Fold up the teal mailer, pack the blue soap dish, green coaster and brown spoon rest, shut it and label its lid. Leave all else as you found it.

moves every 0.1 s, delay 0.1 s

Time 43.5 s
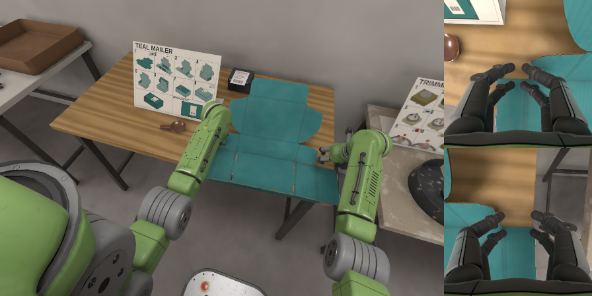C553 R604674371510588546597501478043t518470647i518530647m482530647r482470647e566627272 L490674398496589546596515478010t518513647i518487646m482487646r482512647e467618296

R502514509 L499515509
R501513508 L499514507
R501512506 L499513506501500500500
R500506503 L500507503
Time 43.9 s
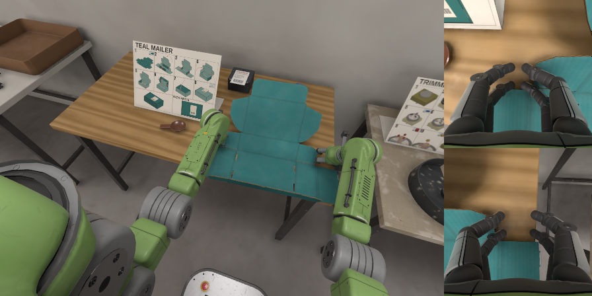C553 R605679376511586549598500478043t518470647i518530647m482529646r482470647e567628274 L490679402497587548596515478010t518513647i518487646m482487646r482510645e467620299

R499504499 L499505498r500503501
R498504494m500501500e500500500 L497505493r500505502e498513495
R497504488498500500500 L497504490499501501500r500506503e498513492
R497504481498503500500e495508488 L500504492499503501500r500507503e499505495
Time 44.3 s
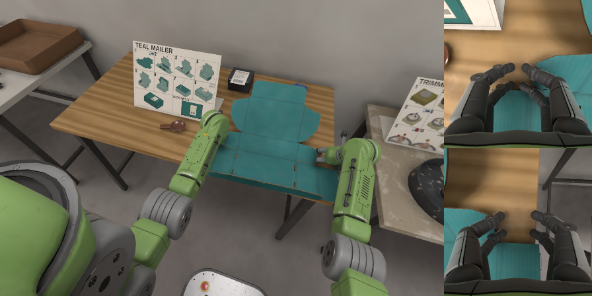C553 R605679374511586549598500478043t518470647i518530647m482529646r482471646e566628273 L490679401497587549596516478010t518513647i518487646m482487646r482509644e466623297

R498504478498505501500e496507491 L503504497499505500500r500508504e500502500
R499504477497506501500m500501501e495507487 L505504500500506500500r500509504
R499504480497505500500 L506504502500506500500r500511505
R500504487498503500500r500499501 Lr500512505
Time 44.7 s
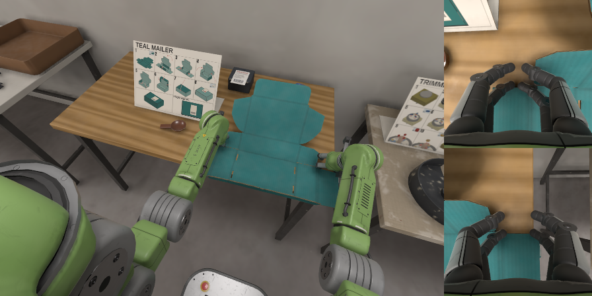C553 R605679367514588546596500470043t518470647i518530647m482529647r482470646e564631268 L492679402500587549594516471010t518513647i518487646m482487646r482508644e467623298

R500504493 L501504499r500513505
R499504496m500501500r500499500 L500504497r500514505
R499501496 L500500497r500516506
R500487499 L501487500r500517506
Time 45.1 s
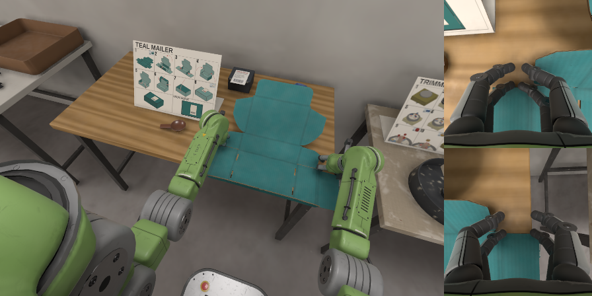C553 R604679365514588545595500470043t518470647i518530647m482530647r482470646e564631266 L492679401501587549594516470010t518513647i518487646m482487646r482509645e467623297

R501475503 L502476503r500516505
R501477504 L502479503501500500500r500503501
R500491500m500499500r500501500 L500491500r500493497
Lr500490497
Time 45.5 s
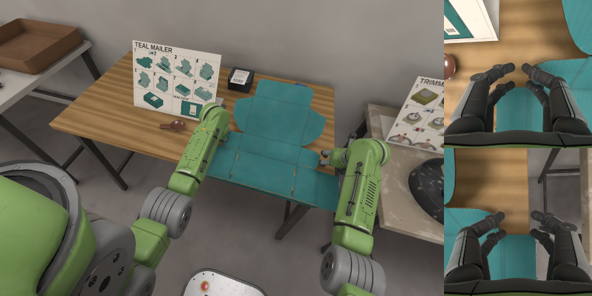C553 R604672366514588545595500470043t518470647i518530647m482531647r482469647e564628268 L493672402501587549594516470010t518513647i518487646m482487646r482521649e467621298

hold
Lr500496499
hold
hold
L499499498
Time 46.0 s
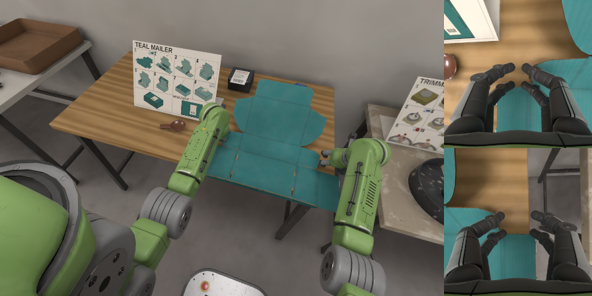C553 R605672366514588545595500470043t518470647i518530647m482530647r482470647e564628268 L493672402501587549594516470010t518513647i518487646m482487646r482513647e467621298

hold
hold
hold
R495495487495483495500t500501500i500498500m500499500 L500495489496517507500t500503500i500496500m500496500r500503500
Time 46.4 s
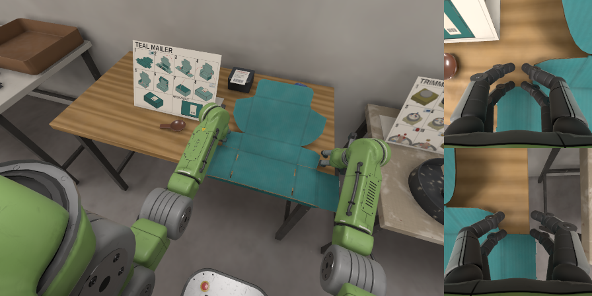C553 R605672366514588545595500470043t518470647i518530647m482530647r482470647e564628268 L492672402501587549594516470010t518513647i518487646m482487646r482513647e467621298

R489491474490464490500t500505499i500493498m500493498r500506499 L501492478493535515500t500509500i500491500m500491500r500509500
R485489468489456489500t500501500i500498500m500498500r500502500 L504491474492543518500t500514500i500486500m500486500r500514500
R484490467490455489500 L508494475492544518500t500517500i500483500m500483500r500517500
R485490468491454489500 L515498479492545516500t500514500i500484500m500484500r500515500
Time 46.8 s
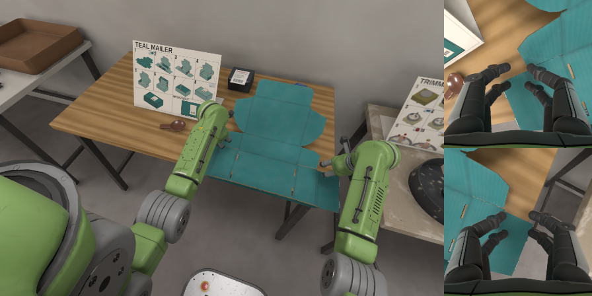C553 R599668354505592538595484526038t518472647i518527647m482527647r482473646e563629263 L494669392504592538558529424037t518527647i518474647m482474646r482526647e466619296

R486489470491454489500m500501500 L519502481492545515500t500509500i500490500
R488488471492454490500 L522504482493545514500
R489487471493453490500 L524504483494545513500
R487489469495453490500 L524504483494545511500
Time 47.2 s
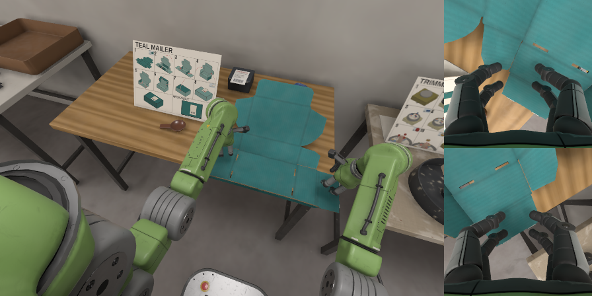C553 R594663341498596529554477581040t518472647i518527647m482528647r482473646e561628258 L504671384505596526492526404055t518536647i518465647m482464646r482535647e470618297

R483494468495453490500 L523502482494545510500
R478500467495453490500 L520501481494546509500
R475505469496456491500 L518500481495547508500
R482504480498472495500 L517499481495547507500
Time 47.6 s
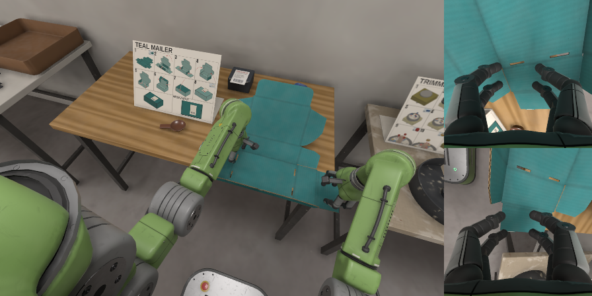C553 R585663328496598521490478597040t518472647i518527647m482528647r482473646e557630250 L513672377505599515431514429055t518536647i518465647m482464646r482535647e474617300

R493502492499489498500 L516499481495547507500
R499500499499498500500 L517499482495546506500
L518500481495546505500
L519500482495546504500
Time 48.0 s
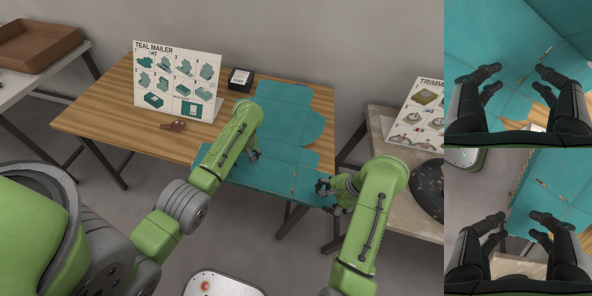C553 R584664326496598520480480596040t518472647i518527647m482528647r482473646e556630248 L520672369502600505401503489055t518536647i518465647m482464646r482535647e478616300

L518503482495544504500
L512513489497528502500
L504525495
L499526499
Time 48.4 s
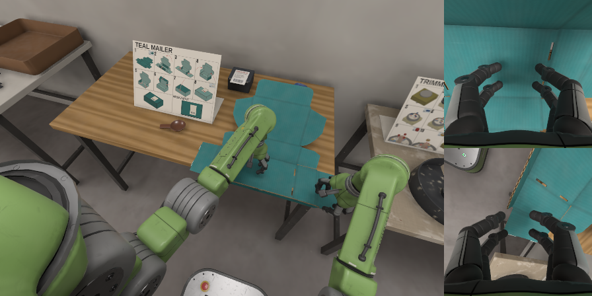C553 R584664326495598520480480596040t518472647i518527647m482528647r482473646e556630249 L525677364500600500405500530055t518536647i518465647m482464646r482535647e481618301

L498521500500500500500
L499512499r500501500
hold
Li500499501
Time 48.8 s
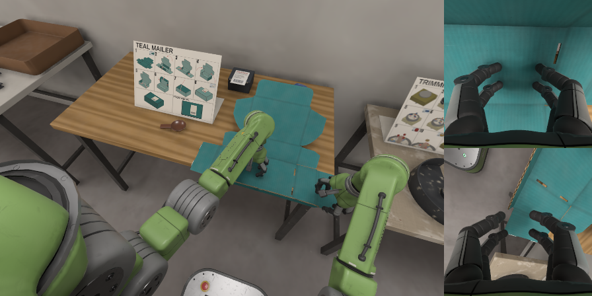C553 R584664327495598520480480596040t518472647i518527647m482528647r482473646e556630250 L526680366500600501405500531055t518536647i518465646m482465646r482536646e482619303

Li500498501m500499501
Lt500499500
Li500498502r500500501
Li500497502
hold
Lm500498502
R500500502
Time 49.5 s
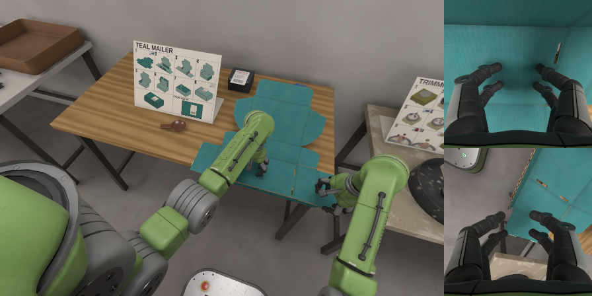C553 R584664327495598520480480596040t518472647i518527647m482528647r482473646e556630250 L526680365501600500405500531055t518537647i518465646m482465646r482536646e481619303

Li500496502
Lt500499500r500500501
hold
Li500495501m500497501
R500511501 Lt500499500
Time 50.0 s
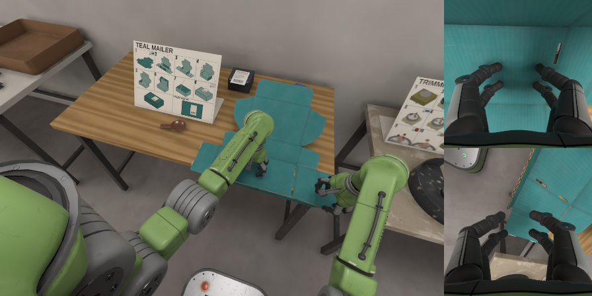C553 R584664327495598520480480596040t518472647i518527647m482528647r482473646e556630250 L526680365501600501405501531055t518536647i518465647m482465647r482536646e481619302

R500529501
R493533504 Li500495501
R480518508
R478502516501494499500t500503500i500496499m500497500r500503500 Li500494501m500497500
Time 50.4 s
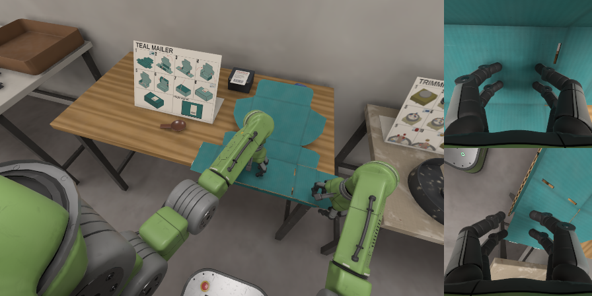C553 R582673328495598519480480596040t518472647i518527647m482528647r482472646e555634248 L526680365501600501405501531055t518536647i518465646m482465647r482536646e481619302

R488495523501484497500t500506498i500490497m500491498r500508498 Lr500501502
R497494526501476495500t500502500i500498500m500498500r500501500
R497495525501473495500t500507498i500492498m500492498r500508498 Lm500497501
R493496523502472495500t500511497i500486496m500486496r500514496
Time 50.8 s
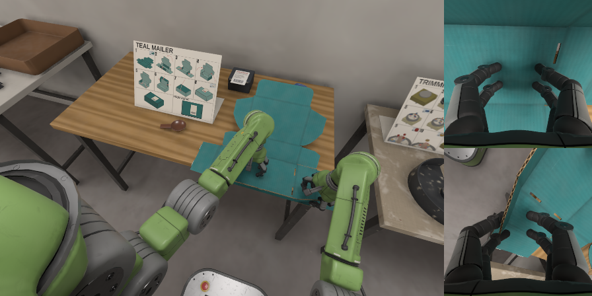C553 R577672337496598519456481588031t518474646i518522646m482523646r482477646e557633257 L526680365500600501405500531055t518535647i518464646m482464646r482535647e481619302

R489496521502472494500t500518494i500477491m500477491r500523491 Lt500501500i500494502
R485497519502471494500t500514495m500482493r500518493 Lr500502501
R482498518501470494500t500495503i500512505m500511505r500489505
R480500515501471494500i500518508m500514507r500486507
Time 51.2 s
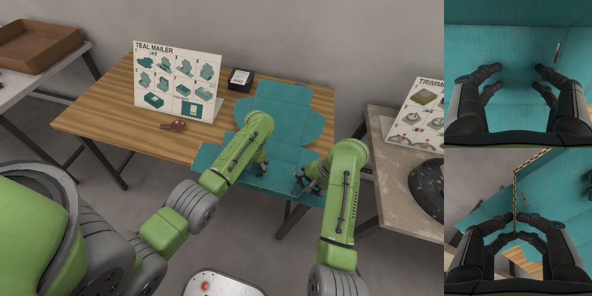C553 R572670345495598520422484561000t518488643i518504639m482506640r482494640e556632263 L526680365500600501405500531055t518536647i518465646m482464647r482535647e481619302

R478501513502473495500t500490505i500518507 Lr500503501
R477502510501480496500i500506502 Li500493501
R478502508501490498500
R478505506m500501500 Lm500496500
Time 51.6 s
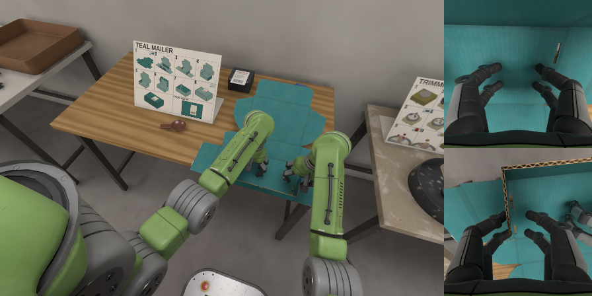C553 R562670350496598519405490531029t518476648i518521647m482519647r482480647e554633266 L526680365500600501405500531055t518536647i518465646m482464647r482535647e481619302

R478505503t501502500
R478506500t501503499
R479507496t500504499 Li500492502
R481508492t500504499 Lr500504501
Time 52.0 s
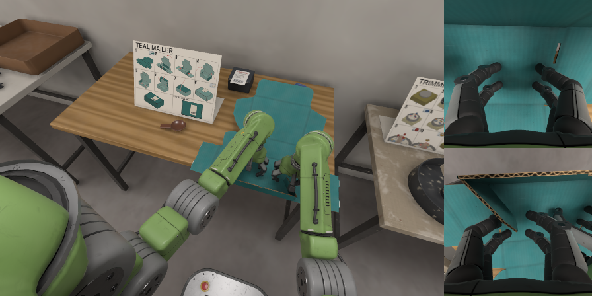C553 R553673350496598520405490530028t519477648i518521647m482520647r482480647e551634264 L526680365500600501405500531056t518536647i518464646m482464646r482535646e481619302

R482507489t500503499 Lm500497501
R486505490t500503499
Rt500502499 Lm500498501
Rt500502499
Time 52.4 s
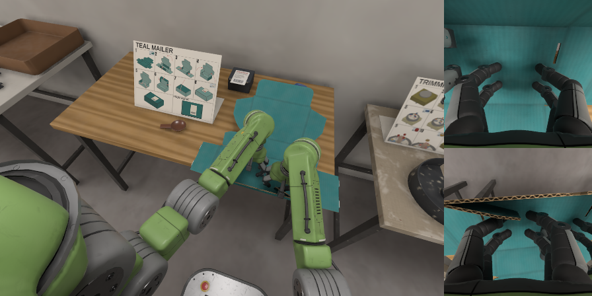C553 R547675346496598520405490530025t519480647i518521647m482520647r482480647e549635260 L526680365501600501405500531055t518536647i518465646m482463647r482535646e481619302

R500501501t500501499 Lr500505501
R505499505t500496499i500503500m500505500r500496500
R515494513m500506500
R524490515t500495500 Li500491502
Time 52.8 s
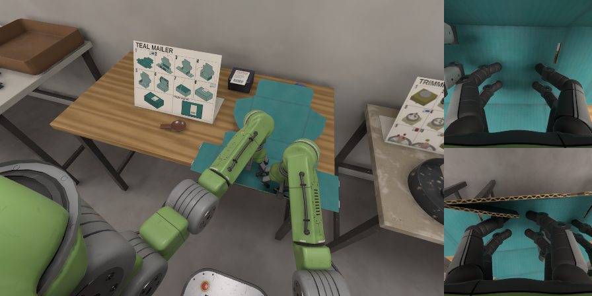C553 R548675348496598520405490530027t519479646i518522647m482520647r482478647e550634263 L526680366501600500405501531055t518536647i518465647m482463647r482535646e481619303

R530490510t500497500m500504500 Lm500498501
R533493502499502500500m500501500
R533495494499505501500t500500501m500499500 Lm500499501r500505502
R529494491500508502500
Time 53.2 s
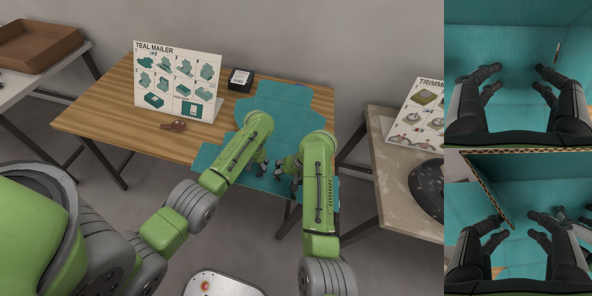C553 R561671350495598519406489532033t519475646i518524647m482525647r482476647e554632265 L526680365501600500405501531055t518536647i518465647m482463647r482536646e481619302

R523490492500511502500
R515478494499509501500 Li500490501m500499500
R507460497 Lr500505501
R502461500
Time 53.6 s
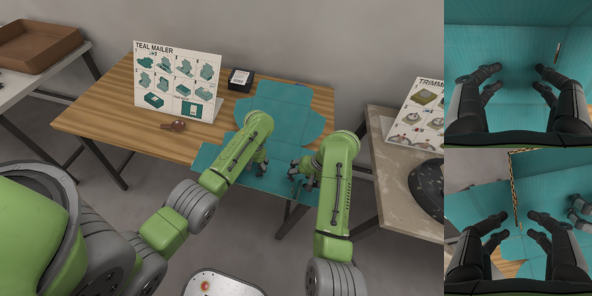C553 R569664347495598520411487543032t519476647i518524647m482524647r482476647e556628265 L526680365501600501405500531055t518536647i518465647m482464647r482536647e481619302

R500478501500500500500 Lr500506501
hold
Li500489501
hold
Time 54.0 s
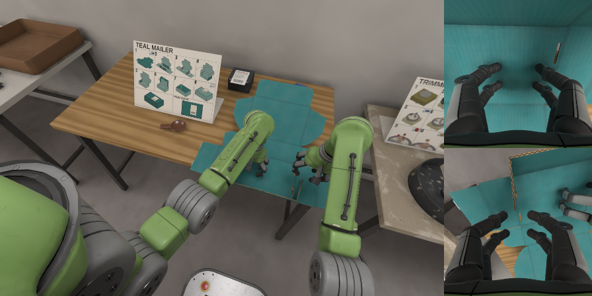C553 R569655347495598520411487544032t519476647i518524647m482524647r482476647e557625266 L526680365500600501405500531055t518536647i518465646m482464646r482536646e481619302

Li500489502
R503500502500497500500t500498500i500502500m500502500r500498500
R516499511499481501500t500496500i500504500m500504500r500496500 Li500489502
R531500521499463502500
R537506525502454504500
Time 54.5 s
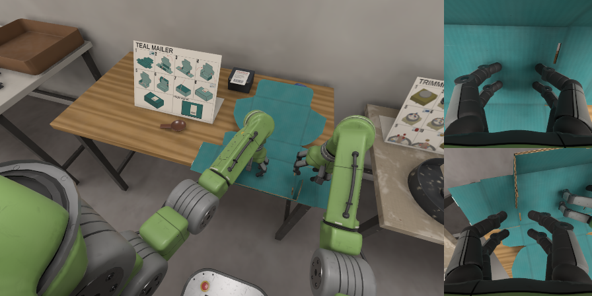C553 R574655350491598518404486526037t519473647i518526647m482527647r482474647e562623273 L526680366501600501405500531055t518536647i518465646m482463647r482536646e482619303

R536513524505453505500 Li500488502m500500501
R535517523509454506500 Lr500507502
R535518523513455506500
R535520523517455506500 L498512498
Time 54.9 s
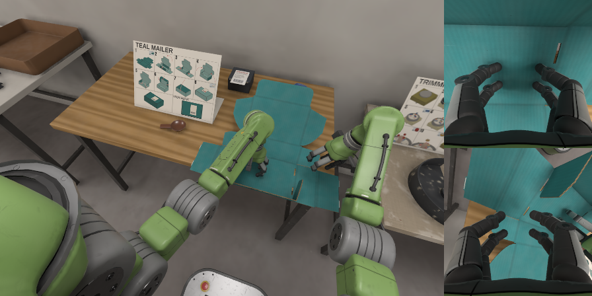C553 R588660360472595513411479459040t519472647i518528647m482528647r482472647e575619286 L526680365501600501405501531055t518536647i518465647m482464647r482536647e481619302

R533520522518459506500
R521513514513475503500
R508505506506491500500
hold
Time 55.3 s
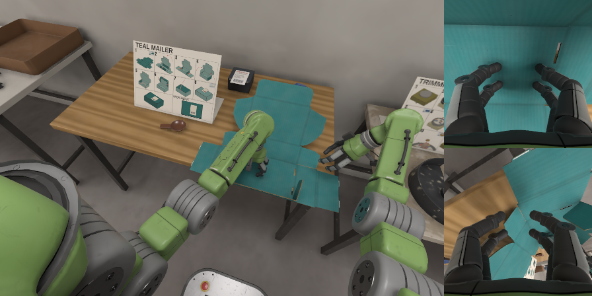C553 R598667367458590514442485420040t519472647i518528647m482528647r482472647e584613292 L525680365500600501405500531056t518536647i518464647m482464647r482536647e481619302

Lm500499500r500506501
Li500488501
Li500488501
hold
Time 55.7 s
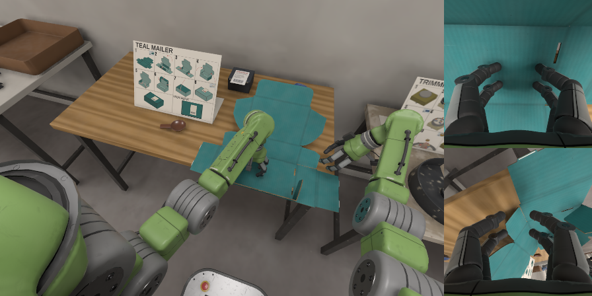C553 R598667367459590515442486420040t519472647i518528647m482528647r482472647e584614292 L526680365500600501405500531056t518536647i518464647m482464647r482536647e481619302

R499502501
hold
hold
R500500500
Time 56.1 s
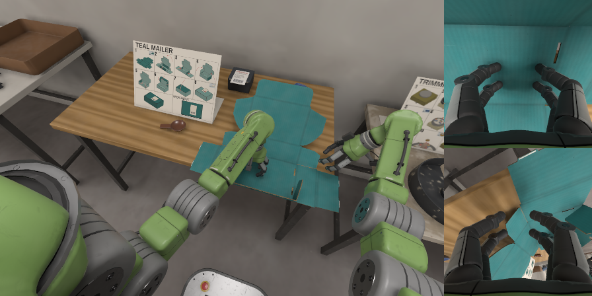C553 R598667367459590515442486420040t519472647i518528647m482528647r482472647e584614292 L526680365500600501405500531056t518536647i518464647m482464647r482536647e481619302

hold
R500506501
R500517502
R500525502
R501527502
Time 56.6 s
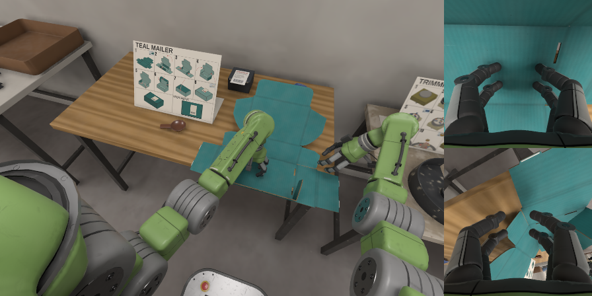C553 R598673367458590515442486420040t519472647i518528647m482528647r482472647e584614293 L526680365500600501405500531056t518536647i518464647m482464647r482536647e481619302

R493520504
R479509507
R473496503497507499500t500502500i500499500m500498500r500501500 Lm500500499
R476487492491519500500 Lm500500499
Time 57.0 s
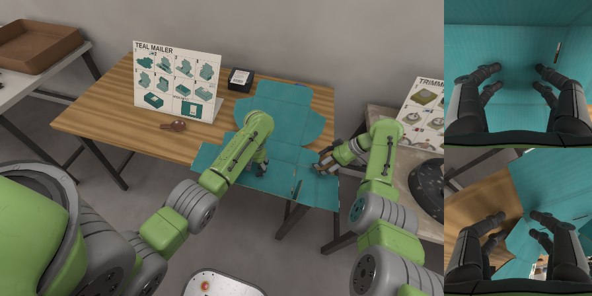C553 R592677369459590515439485422039t519472647i518528647m482528647r482472647e580617292 L526680365500600501405500531056t518536647i518464646m482464646r482536646e481619302

R481481487487527501500i500497499r500502499 Lm500501500
R482482487486530501500t500506499i500490498m500492498r500510498 Lm500500501
R480485490486531500500t500512496i500481494m500483495r500519494
R477487493486532498500t500519493i500472489m500473489r500530489e482506493
